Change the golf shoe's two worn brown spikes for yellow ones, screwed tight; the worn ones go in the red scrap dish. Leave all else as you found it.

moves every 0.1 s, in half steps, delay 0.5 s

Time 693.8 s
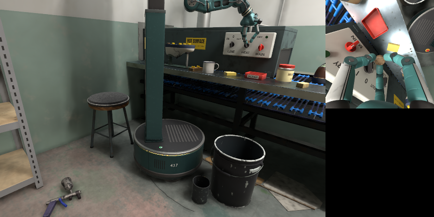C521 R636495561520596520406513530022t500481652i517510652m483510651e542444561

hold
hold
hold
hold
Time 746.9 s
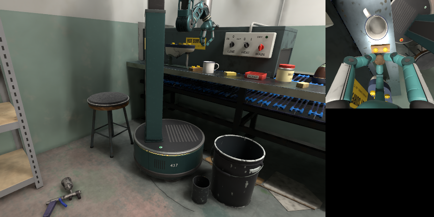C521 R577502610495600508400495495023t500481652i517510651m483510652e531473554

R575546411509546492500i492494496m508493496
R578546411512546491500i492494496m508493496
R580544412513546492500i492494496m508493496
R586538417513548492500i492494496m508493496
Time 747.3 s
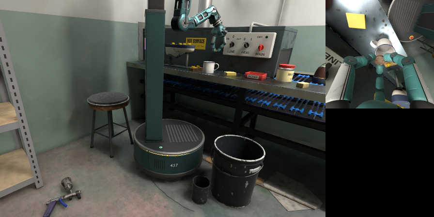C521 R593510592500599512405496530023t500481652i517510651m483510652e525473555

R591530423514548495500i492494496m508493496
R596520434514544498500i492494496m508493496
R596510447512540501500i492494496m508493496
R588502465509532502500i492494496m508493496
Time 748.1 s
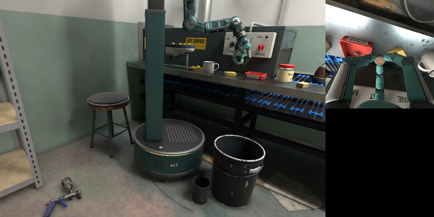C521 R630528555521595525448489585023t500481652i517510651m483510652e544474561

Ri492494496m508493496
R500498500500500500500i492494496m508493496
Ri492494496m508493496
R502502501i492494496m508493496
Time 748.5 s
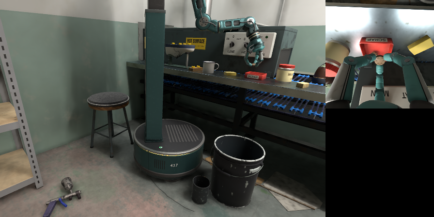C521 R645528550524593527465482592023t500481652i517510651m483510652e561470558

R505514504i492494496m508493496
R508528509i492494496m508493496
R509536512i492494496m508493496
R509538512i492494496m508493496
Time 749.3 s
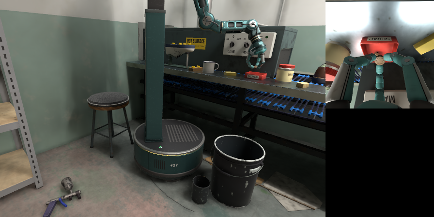C521 R650533551524593526468482593023t500481652i517510651m483510652e565469559

R503508502t500502499i498498499m502498499
Rt500499500i501500500m499500500
Rt500499500i501501500m499501500
Rt500498500i501501500m499501500
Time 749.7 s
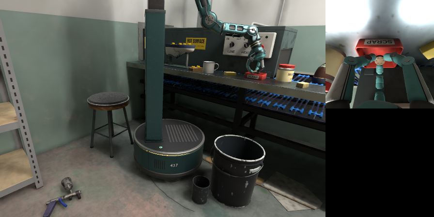C521 R652540553524593527468482593023t500481652i517510651m483510652e568467559

Rt500497500i502501500m498501500
Rt500496500i503502500m497502500
Rm497502500
Rt500498500m497502500
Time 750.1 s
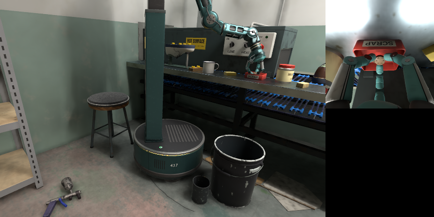C521 R652543554524593526468482593025t500480652i518511652m482510652e570467559

Rt500498500i502501500
hold
hold
hold
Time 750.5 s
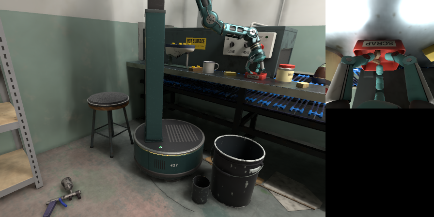C521 R652543553524593526468482593031t500476652i521512652m480512652e570467559

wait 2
Ri500500501
R499500502
hold
Rt500500501
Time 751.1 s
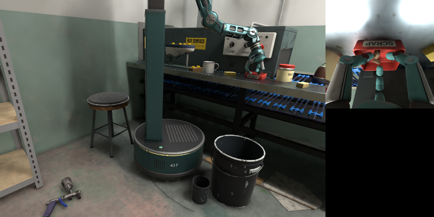C521 R652543553524593526468482593037t500474652i523513652m477513652e570467559

hold
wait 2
R496482492503502500500
R490462483506506499500
R479446472514512498500
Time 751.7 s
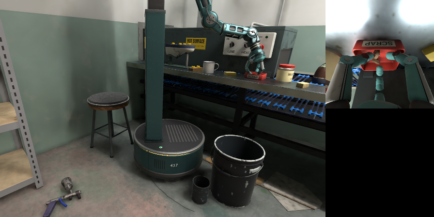C521 R652543554524593526468482593037t500473652i523513653m477513652e569467559

R465438464522520497500
R446430465533526492500
R429428475536524492500
R414442511517504497500
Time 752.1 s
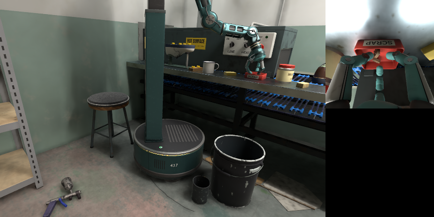C521 R652540553525593527469481593037t500473653i523513653m477513652e569467559

R407458548491482506500
R407474573470468510500
R409484582463464510500
R410490588468466509500
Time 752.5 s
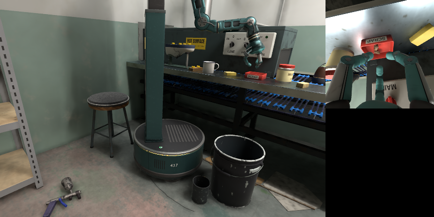C521 R643526546534586539483464592037t500474653i523513653m477513652e559471556

R413494590478472506500
R420496595485474507500
R428498601490474507500
R436500610488472506500
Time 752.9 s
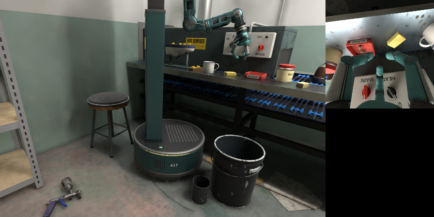C521 R623518556526590535472473592037t500474653i523513653m477513652e541474561

R443502614486470505500
R451504618486472505500
R454506620485476504500
R454512620486478502500
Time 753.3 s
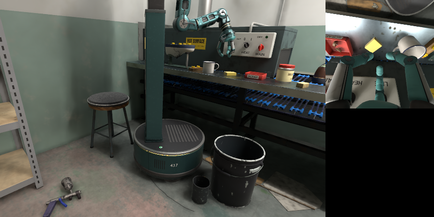C521 R605516575515596524454486588037t500474653i523513653m477513652e527474560

R452518616486480502500
R445532601486480505500
R441546580487480508500
R444554556490480507500
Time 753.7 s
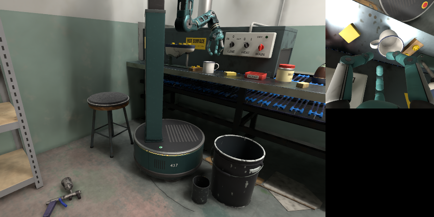C521 R594516596509598517440492579037t500474653i523513653m477513652e531474557

R452552534492482507500
R465546517495488506500
R480538507499494504500
R492522501
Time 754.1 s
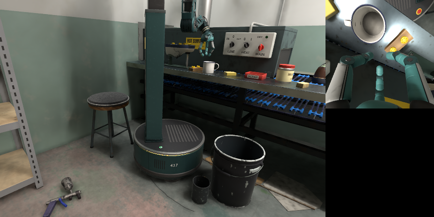C521 R582522621505600505427500568037t500474653i523513653m477513652e539474569

hold
R500500500
hold
R502502501
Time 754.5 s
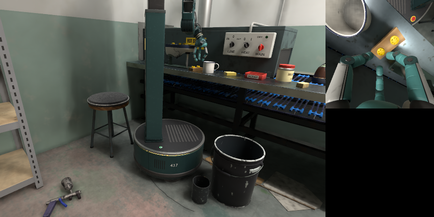C521 R573531627501600500420501561037t500474653i523513653m477513652e540473575

R502514501
R501526498t500502500i498499500m502499500
R501530498t500504499i496497499m503498499
R500528500t500502500i498499500m501499500
R500524500
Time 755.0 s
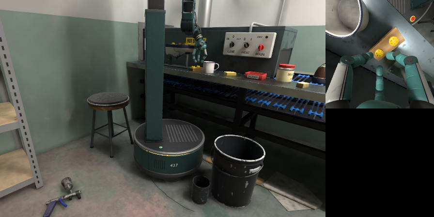C521 R572534628500600500420500560037t500474653i523513653m477513652e540473575

R500520500
R500514500
R500510500t500503500i497498500m502499501
Rt500506500i495497500m504498501
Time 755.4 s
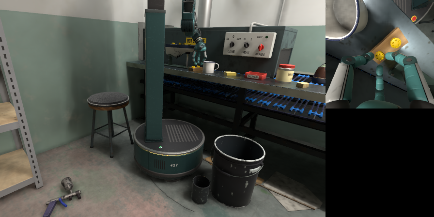C521 R572539628500600500420500560032t500476652i521512652m479512652e540473575

hold
R500504500t500502499i497498499m503498499
Rt500505498i493496497m507496497
Rt500508496i489494495m511494495
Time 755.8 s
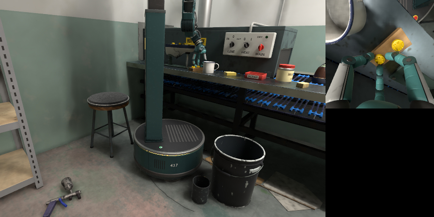C521 R572543628500600500420500560032t500476653i521512653m479512652e540473576

Rt500509496i489494494m510494495
hold
Ri490494495m510494495
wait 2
R498494499
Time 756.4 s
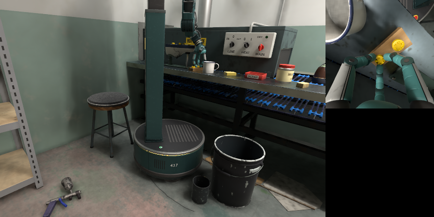C521 R572543628500600500420500560022t500481652i517510652m483510652e540473576

R500486500
R504476501
R508466499502502501500
R518450496505506506500
R528434493510508507500
R538416486514506508500
R541404478517502510500
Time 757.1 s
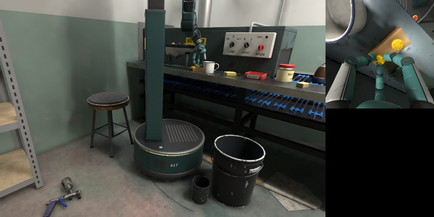C521 R572542628500600500420500560022t500481652i516509652m483510652e540473576

R529396477518486506500
R510396483516468499500
R485416497509454494500
R466436512503444490500
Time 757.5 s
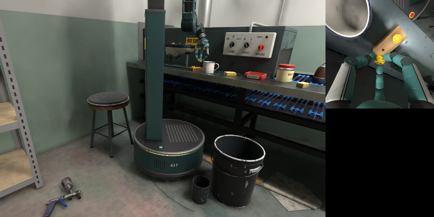C521 R577529627496600506423494563022t500481652i516509652m483510652e541473574

R451452523497440488500
R445460531495440486500
R436460542495442486500
R428458554496442489500i490493495
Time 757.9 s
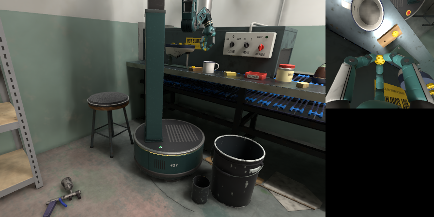C521 R581508623492598517415484550022t500481652i516509652m483510652e541473570

R420460565498444493500i490493495
R416464577498446496500i491493495
R414474583497444498500i491493495
R411484583494442498500i491493495
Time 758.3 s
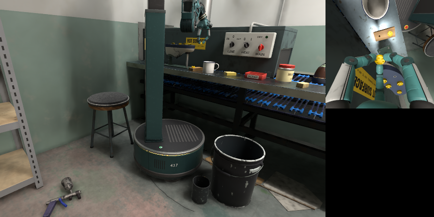C521 R571497628495599512401494509022t500481652i516509652m483510652e539474569

R409492582495442496500i491493495
R407494583495442496500i491493495
R408498581498444496500i491493495
R411502583499444494500i491493495
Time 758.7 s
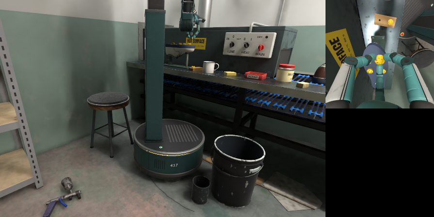C521 R554489643497600507405499468022t500481652i516509652m483510652e537472579

R419506582500446497500i491492495
R428506581500450500500i491492495
R445510574502458501500i491492495
R462512564500464503500i491492495
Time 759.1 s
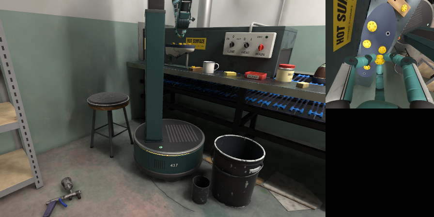C521 R534487661499600501428500431022t500481652i516509652m483510652e532468593

R478520546500474503500i491492495
R489524529500486503500i491492495
R496518512500494503500i491492495
R502506504502498501500i491492495
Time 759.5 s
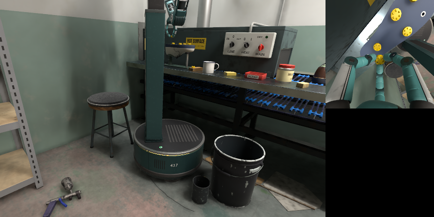C521 R517488678501600500459500409022t500481652i516509652m483510652e525462604

Ri491492495
R501500498i491492495
R500502500i491492495
R500514500i491492495
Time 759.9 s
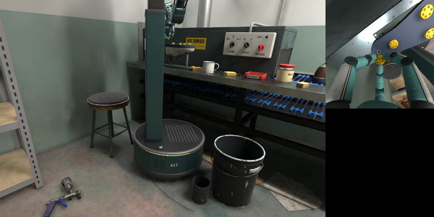C521 R513492687500600499475499403022t500481652i516509652m483510652e523458610

R503526500i491492495
R503528500i491492495
R501524498i491492495
R500518500i491492495
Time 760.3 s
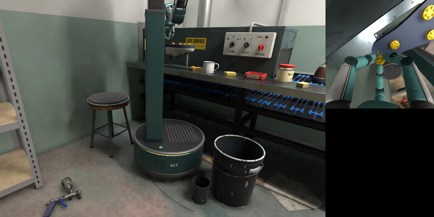C521 R513493687500600500475500403022t500481652i516509652m483510652e524458610

R498514499i491492495
R500508500i491492495
R500506500i491492495m509494496
Ri491492495
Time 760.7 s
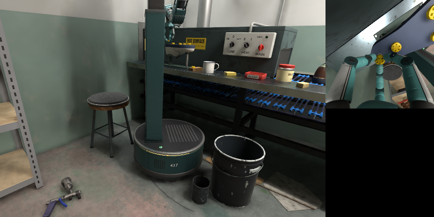C521 R513497687500600500475500403022t500481652i516509652m483510652e524459609

R500502500i491492495
R500502500i491492495
Ri491491495
Ri491491495
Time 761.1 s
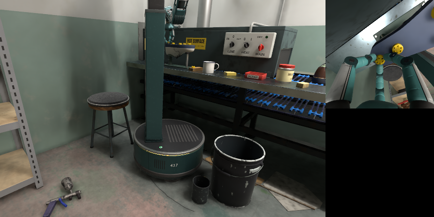C521 R513500687500600500475500403022t500481652i516509652m483510652e524459608

Ri491491495
Ri491491495
Ri491491495
R501500498500508500500i491491495
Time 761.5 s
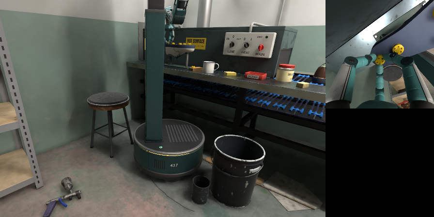C521 R513501687500600500475500403022t500481652i516509652m482510652e524459608

R501502498500546500500i491491495
R501502498500586500500i491491495
R498502499500604500500i491492495
R498502499500608500500i491492495
R500502500498610499500i491492495
R500502500498610499500t500506497i494494496m507495496
R500502500500608500500t500502499i498498499m503498499
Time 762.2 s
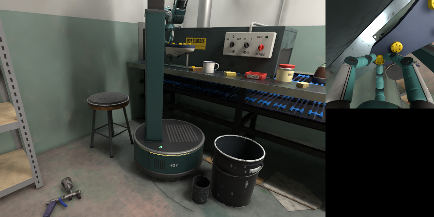C521 R513501687499600500454500411022t500481652i516509652m482510652e523459609

R500500500500594500500t500499500i501500500m499500500
R500500500498520499500t500499500m499501500
R500500500500440500500t500498500i501501500m498501500
R500498500500398500500t500498500i501501500m498501500
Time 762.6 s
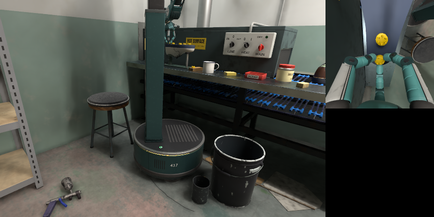C521 R513501687499600500408499462022t500481652i516509652m482510652e518451618

R500496500500390500500t500497500i502501500m498501500
R500498500502390501500i502501500
R500502500502390501500t500502500i498499500m502499500
R503504500501390498500t500502500i497498499m503498499
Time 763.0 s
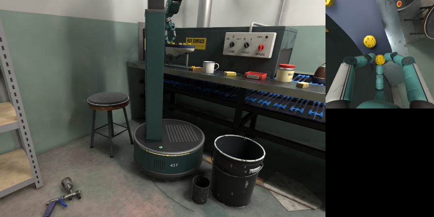C521 R513501687500600500400500507026t500480652i518510652m481511652e515441626

R503504500501400498500t500505498i493496497m507496497
R502502501502438501500t500500501i501500500m500500501
R500502500502484501500t500502499i497498499m503498499
R500502500500540500500t500505498i493496497m507496497
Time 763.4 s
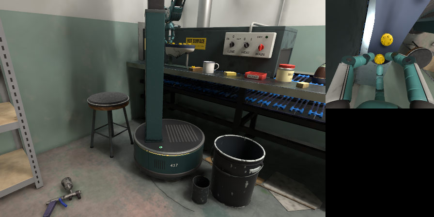C521 R513501687499600500419499441030t500477652i520511652m479512652e519453615

R500502500498584499500t500506497i491495496m509495496
R500500500500606500500t500506498
R500500500500610500500t500506498i492495496m508495496
R500500500500610500500i491495496m509495496
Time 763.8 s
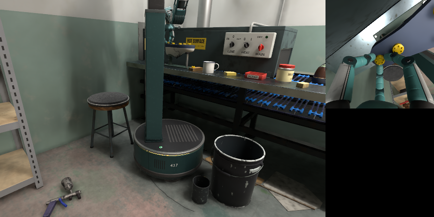C521 R513501687500600500474500403026t500479652i518510652m481511652e524459608

R500500500498610499500t500505498i493496497m507496497
R500500500498610499500t500502499i498499499m502499499
R502498501500594500500t500499500i501500500m499500500
R502498501500518500500t500498500i501501500m499501500
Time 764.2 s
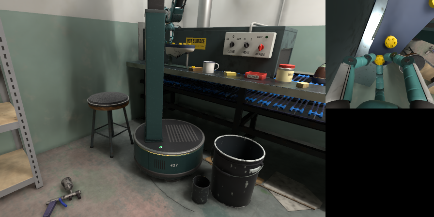C521 R513502687499600500424500435023t500480651i517510651m483510652e520456612

R500498500500438500500t500498500i501501500m498501500
R498498499500398500500
R501496498500392500500
R501498498502392501500t500499500i501501500
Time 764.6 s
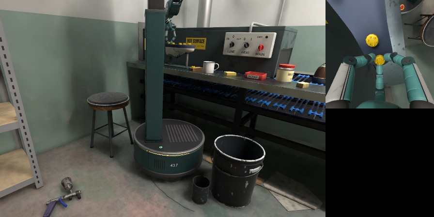C521 R513502687500600500400500510024t500480652i517510651m482510652e516443624

R501502498502392501500t500501501i499500501m501499501
R501504498501390498500t500501500i499499500m501499500
R502504501501398498500t500504499i494497498m506497498
R502502501503436500500t500501500i501500500m501500500
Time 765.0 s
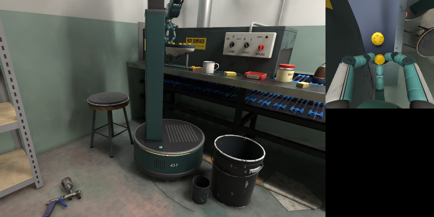C521 R513501687499600500405499468028t500478652i519511652m480511652e516448620

R500500500502484501500t500502499i497498499m503498499
R501500498499540502500t500505498i492496497m508496497
R500502500497584500500i493496497m507496497
R500500500498606499500
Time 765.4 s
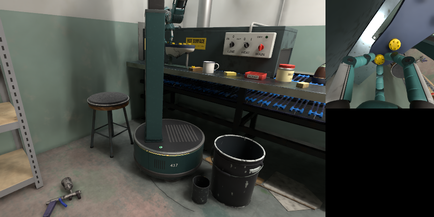C521 R513501687500600500457500410027t500478652i518511652m481511652e522458610

R500500500501610498500m507496497
R500500500501610498500t500505498i493496497m508495496
R500500500498610499500i494497497m506496497
R502500501497610500500t500501499i498499499m502499499
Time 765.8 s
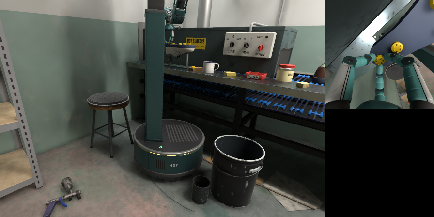C521 R513501687499600500463500407024t500480652i517510652m482510652e523459608

R502498501500602500500t500499500i501500500m499500500
R503498500501564498500t500498500i501501500m499501500
Rt500498500i501501500m498501500
hold
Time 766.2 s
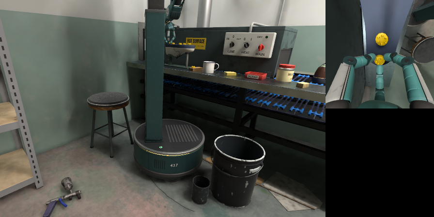C521 R513502687499600501404500471023t500480651i517510651m483510652e517451617

R500500500499500502500
hold
R499500502
hold
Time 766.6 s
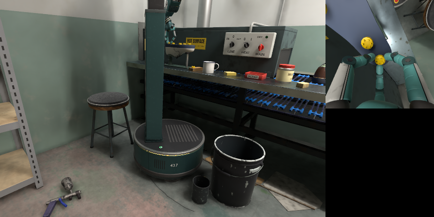C521 R513502687500600501404500527026t500479651i518511652m482511652e515438628

R498498499500492500500
R498498499500454500500
R499498502500414500500i501500500
R500498500501396498500m499500500
